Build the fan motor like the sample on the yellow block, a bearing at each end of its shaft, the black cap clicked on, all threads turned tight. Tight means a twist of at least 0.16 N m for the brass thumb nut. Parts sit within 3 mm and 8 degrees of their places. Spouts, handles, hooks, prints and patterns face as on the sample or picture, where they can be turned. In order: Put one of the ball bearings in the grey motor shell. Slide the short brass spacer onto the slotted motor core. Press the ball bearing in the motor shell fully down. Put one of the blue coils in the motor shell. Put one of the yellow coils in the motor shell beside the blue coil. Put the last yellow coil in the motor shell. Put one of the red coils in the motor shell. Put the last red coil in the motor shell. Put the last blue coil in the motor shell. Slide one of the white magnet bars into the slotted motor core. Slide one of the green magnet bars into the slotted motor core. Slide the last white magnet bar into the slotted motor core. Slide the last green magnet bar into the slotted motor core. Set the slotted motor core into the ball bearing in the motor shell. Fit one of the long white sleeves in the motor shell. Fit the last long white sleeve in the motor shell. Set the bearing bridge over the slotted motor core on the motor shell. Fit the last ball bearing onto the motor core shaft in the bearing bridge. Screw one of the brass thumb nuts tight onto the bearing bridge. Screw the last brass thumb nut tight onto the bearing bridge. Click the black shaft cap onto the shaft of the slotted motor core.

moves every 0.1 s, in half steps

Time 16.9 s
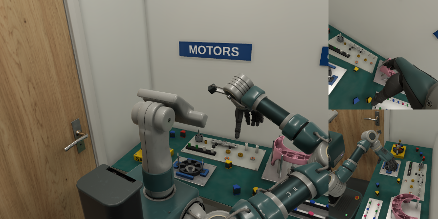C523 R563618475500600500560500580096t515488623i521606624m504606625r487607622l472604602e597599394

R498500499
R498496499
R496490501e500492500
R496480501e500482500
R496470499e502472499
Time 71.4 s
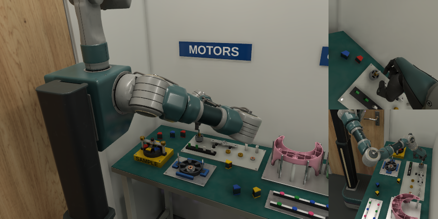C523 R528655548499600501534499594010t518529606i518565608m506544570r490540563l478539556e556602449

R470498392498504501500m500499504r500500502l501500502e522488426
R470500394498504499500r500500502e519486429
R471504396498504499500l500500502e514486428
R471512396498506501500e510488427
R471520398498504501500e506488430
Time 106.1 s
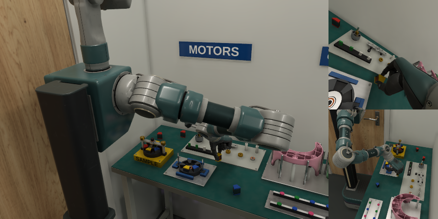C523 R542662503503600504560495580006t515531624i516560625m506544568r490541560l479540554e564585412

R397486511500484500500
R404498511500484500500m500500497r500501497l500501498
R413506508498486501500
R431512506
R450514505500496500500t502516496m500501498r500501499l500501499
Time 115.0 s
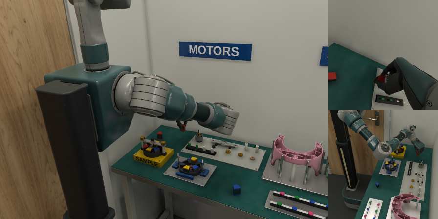C523 R509653556502600503569496572006t515532624i516561625m507544566r490540559l479540553e543605472

R492448407498536499500m500500497r500501498l500501498e515502478
R492468399498538499500e509512473
R491484395498540501500m500501498r500501498e504520470
R489496397498538501500e503520470
R488500408498534501500m500501499l500501499e526464497
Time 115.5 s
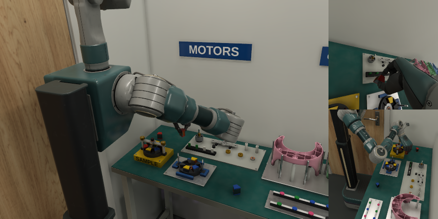C523 R508647530503600502590496544006t515532624i516561625m507545564r490542557l478541551e545608464

R488500416498530501500r499501499e543404528
R493498411498534499500e542378541
R494500398498536499500e526390537
R494510392498536499500e515422525
R493522396496534501500e504456515
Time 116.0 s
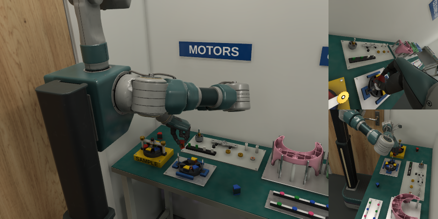C523 R506648505504600502599496516006t515532624i516561625m507545563r490542556l478542551e553584472

R495544427496530501500e499498504
R497566464498524501500e490530501
R496570486498518501500
R497556495498510499500
R495532497
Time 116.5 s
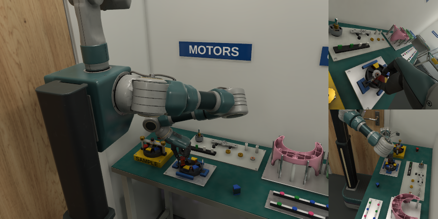C523 R506663497504600500600496500006t515532624i516561625m507545563r490542556l478542551e551590472

R498512499
hold
hold
hold
R497502497502500501500
R497506497505500505500
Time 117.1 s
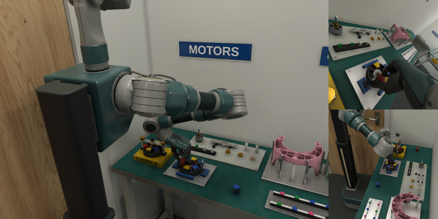C523 R506664497504600500600496500006t515532624i516561625m507545563r490542556l478542551e551591472

R497508497505500503500
R498508499
R496510499
R498510499
R498510499
